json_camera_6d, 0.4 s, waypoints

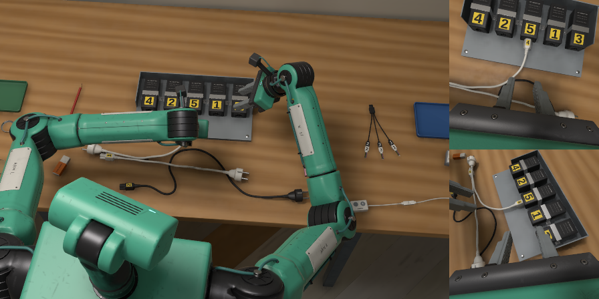R 45 -139 1665, -63 21 75, 27 -84 47, 42. L -97 -50 1648, 1 4 100, 100 6 -1, 32. Camera 1539, 1 -49 -87
{"right": {"position": [0.045, -0.139, 1.665], "rotation": [-0.723, -0.501, -0.476, 0.275, -0.841, 0.467], "gripper": 0.042}, "left": {"position": [-0.097, -0.050, 1.648], "rotation": [0.059, -0.998, 0.037, 0.998, 0.058, -0.012], "gripper": 0.032}}

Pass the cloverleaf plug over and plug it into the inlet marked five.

{"right": {"position": [0.045, -0.139, 1.665], "rotation": [-0.723, -0.501, -0.476, 0.275, -0.841, 0.467], "gripper": 0.042}, "left": {"position": [-0.098, -0.043, 1.629], "rotation": [0.058, -0.997, 0.043, 0.998, 0.058, -0.009], "gripper": 0.032}}
